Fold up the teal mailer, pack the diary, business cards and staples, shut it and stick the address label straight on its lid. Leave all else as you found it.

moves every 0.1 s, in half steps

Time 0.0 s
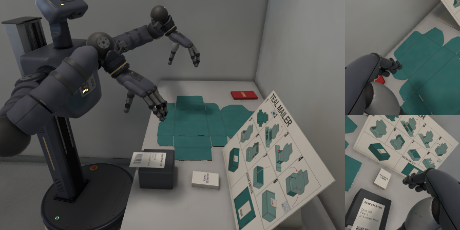C531 R478591413500600500597500476096t515488623i521606624m504606625r487607622l472604602e403580369 L511588515500600500403500524096t515512623i521394624m504394625r487393622l472396602e479569596

hold
R500494500 L500494500
R500480500e500482500 L500480500e500482500
R500466500e500466500 L500466500e500466500
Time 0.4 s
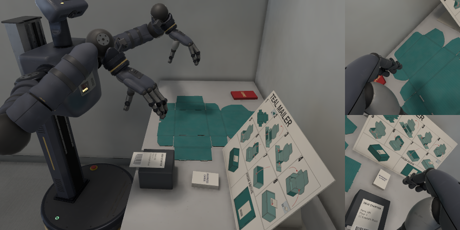C531 R478589413500600500597500476096t515488623i521606624m504606625r487607622l472604602e403579369 L511586515500600500403500524096t515512623i521394624m504394625r487393622l472396602e479568596

R498462501e497460499 L498462501e501460502
R498472501e497470499 L498472501e501470502
R500488500e500486500 Le500486500
Re500498500
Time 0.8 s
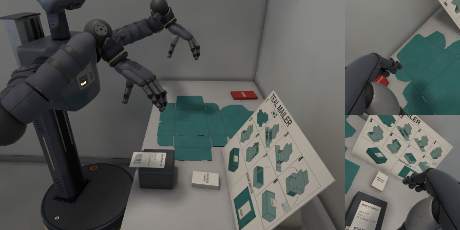C531 R478583413500600500597500476096t515488623i521606624m504606625r487607622l472604602e403572369 L511580515500600500403500524096t515512623i521394624m504394625r487393622l472396602e479562596

hold
hold
hold
Le505510496
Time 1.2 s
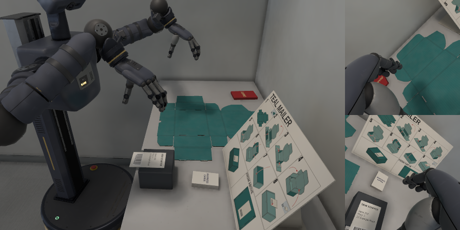C531 R478583413500600500597500476096t515488623i521606624m504606625r487607622l472604602e403572369 L511580515500600500403500524096t515512623i521394624m504394625r487393622l472396602e479562596

Le513530489
L500500500e517538480
Le518542478
Le519548475
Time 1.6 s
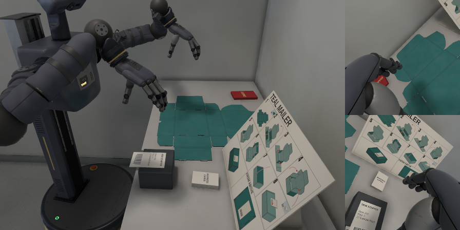C531 R478583413500600500597500476096t515488623i521606624m504606625r487607622l472604602e403573369 L511580515500600500403500524096t515512623i521394624m504394625r487393622l472396602e482569593

Le518550473
Le513534476
hold
hold
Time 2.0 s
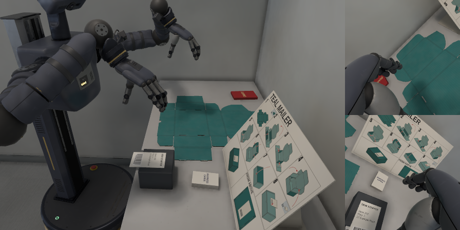C531 R478583413500600500597500476096t515488623i521606624m504606625r487607622l472604602e403572369 L511580515500600500403500524096t515512623i521394624m504394625r487393622l472396602e485576589

hold
B496500503
B484500513
B468499527
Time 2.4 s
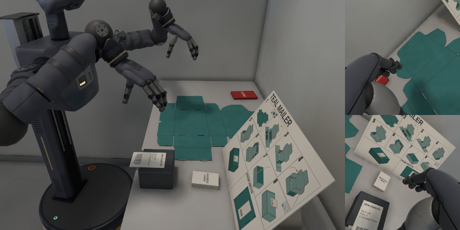C531 R477584416499600500598501478096t515488623i521606624m504606625r487607622l472604602e402572370 L508581519499600500402499522096t515512623i521394624m504394625r487393622l472396602e481576591

R492494506 L490494507 B455498539
B449498543
R495496504 B449498541
L503502496 B456499536
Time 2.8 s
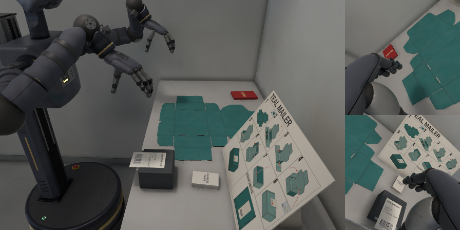C531 R466582433500600500599500490096t515488623i521606624m504606625r487607622l472604602e399572378 L485580538500600500401500510096t515512623i521394624m504394625r487393622l472396602e449576607

B469499526
B485500513
R505504497 L507504496
L509504496
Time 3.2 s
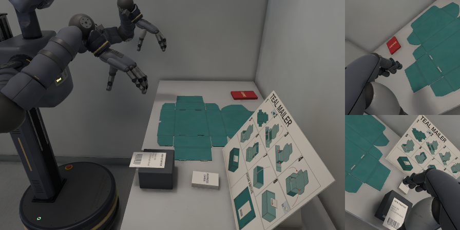C531 R461582439500600500600500495096t515488623i521606624m504606625r487607622l472604602e397572381 L475580545500600500400500505096t515512623i521394624m504394625r487393622l472396602e435576612

hold
hold
R496496502
hold
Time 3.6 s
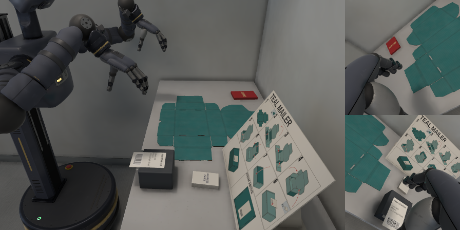C531 R462583438500600500600500494096t515488623i521606624m504606625r487607622l472604602e397572381 L475580544500600500400500506096t515512623i521394624m504394625r487393622l472396602e436576612

hold
hold
hold
hold
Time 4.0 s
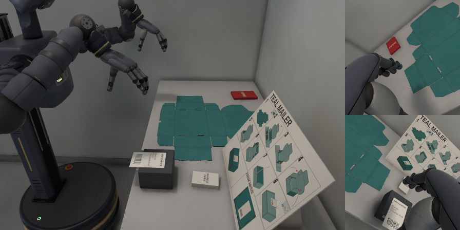C531 R462583438500600500600500494096t515488623i521606624m504606625r487607622l472604602e397572381 L476580544500600500400500505096t515512623i521394624m504394625r487393622l472396602e436576612

Lt511493502i500495498m500498500
Lt542468499i502485493m500490498r499495498l499499499
Lt559437483i504470481m500476494r498486495l496494496
Lt545415463i505471479m500462483r497472485l492487490
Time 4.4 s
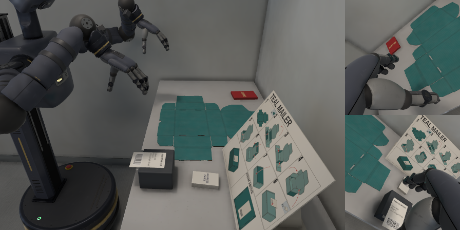C531 R462583438500600500600500494096t515488623i521606624m504606625r487607622l472604602e397572381 L476580544500600500400500505080t569469617i524372612m504376622r486383618l470394601e436576612

Lt501414453i504477479m500466480r496470481l491485487
Lt483445467i502490489m500483488r497480484l492488488
Lm500491492r498490490
Lt490493497r499495494
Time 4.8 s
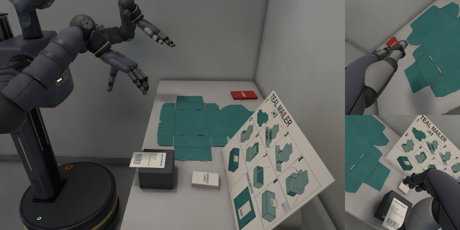C531 R462583438500600500600500494096t515488623i521606624m504606625r487607622l472604602e397572381 L476580544500600500400500505031t561400576i526359601m504348604r483359602l461382591e436576612

Lt493497500r499496496l499496496
Rt511507502i500505498m500502500 Lt495498500r500497496
Rt543533499i502515493m500510498r499506498l499501499 Lr500498497
Rt559563483i504530481m500524494r498514495l496506496 Lt500499499r500500499l499498497
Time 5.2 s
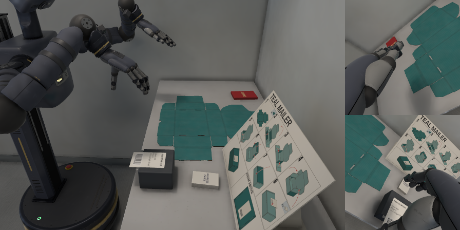C531 R462583438500600500600500494094t544506625i522616620m504613624r487610621l472604602e397572381 L476580544500600500400500505029t555397576i526359601m504346602r482354597l461379588e436576612

Rt545585463i505529479m500538483r497528485l492513490 Ll499498497
Rt501585453i504523479m500534480r496529480l491515487 Lt500499499
Rt483555467i502510489m501517488r497520484l492512488
Rm501509491r498510491 Lt501500500
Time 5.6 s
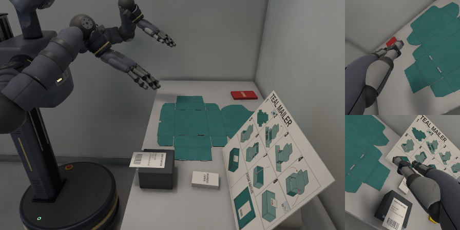C531 R462583438500600500600500494032t564598577i526641600m504650606r483641601l462618592e397572381 L476580544500600500400500505028t556396575i526359601m504346602r482355597l461379588e436576612

Rt488509495r499505495
R501502502l499504496
R525532524502494495500 Lt499499500
R554572552501488488500
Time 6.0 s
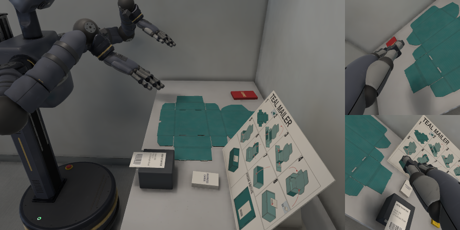C531 R464585440502600501600498496028t556604575i526640601m505654602r482645597l461620589e398573381 L475580544500600500400500505029t557397575i526359601m504346602r482355597l461379588e436576612

R573592567501486484500l499502497
R576596570502484481500l499502497
R574596569502484481500
R574594569502484481500
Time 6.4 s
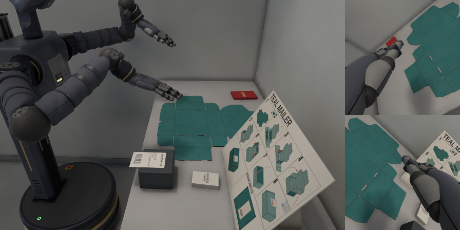C531 R480606455513599502599487508028t555604575i526640601m505654602r482645597l460621588e407583386 L476580544500600500400500505028t556396574i526359601m504346602r482355597l461379588e436576612

R574594569502484481500e543550537
R574596569502484481500e539552539
R574596569504484480500e538558546
R573598567504484480500e536562551
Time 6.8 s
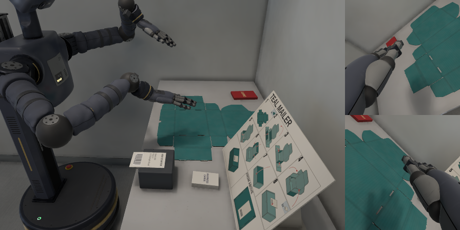C531 R497626471525597506595474519028t555604575i526640601m505654602r482645597l460621588e416595395 L476580544500600500400500505028t556396574i526359601m504346602r482355597l461379588e436576612

R560602555501488484500e528560549
R543604539501492488500
R523572520
R507530505501498497500
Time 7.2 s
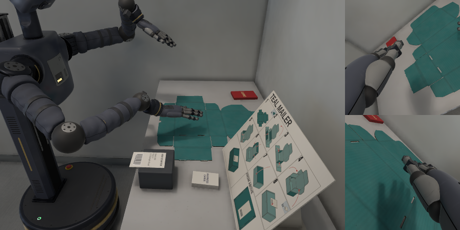C531 R506647480532594509591467526028t555604575i526640601m505654602r482645597l460621588e420606404 L476580544500600500400500505028t556396574i526359601m504346602r482355597l461379588e436576612

R502502499501500497500
hold
hold
hold
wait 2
